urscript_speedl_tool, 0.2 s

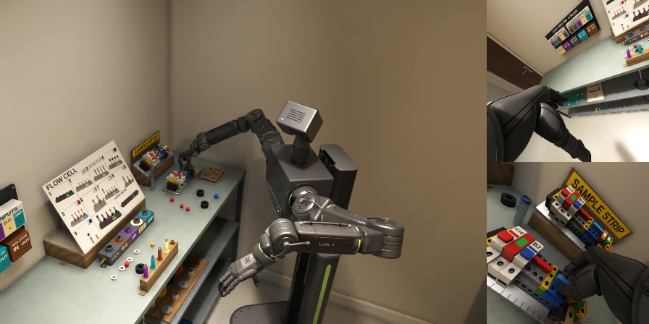R -219 1120 1868, -1 100 0, -93 -1 37, 8, tips 12 30 104, 19 50 105, 4 50 105, -9 36 47, -18 35 43. L 60 842 798, 0 100 0, 98 0 21, 81, tips 13 10 103, 18 -89 104, 3 -90 105, -11 -90 102, -24 -88 86. Base. Camera 1193, 4 49 87, 100 -8 0

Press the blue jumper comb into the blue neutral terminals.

speedl(in_tool([-0.001, 0.001, 0.001, 0.00, 0.00, 0.00]), a=5) # right
rq_move(203) # right
set_thumb([0.000, -0.016, 0.000]) # right
set_index([0.001, 0.021, 0.000]) # right
set_middle([0.005, 0.019, 0.000]) # right
set_ring([0.001, 0.003, 0.017]) # right
set_little([-0.002, 0.000, 0.010]) # right
speedl(in_tool([0.002, 0.000, -0.001, 0.00, 0.00, 0.00]), a=5) # left
rq_move(0) # left
set_thumb([0.000, 0.000, 0.000]) # left
set_index([0.000, 0.000, 0.000]) # left
set_middle([0.000, 0.000, 0.000]) # left
set_ring([0.000, 0.000, 0.000]) # left
set_little([0.000, 0.000, 0.000]) # left
set_base([0.000, 0.000, 0.00])
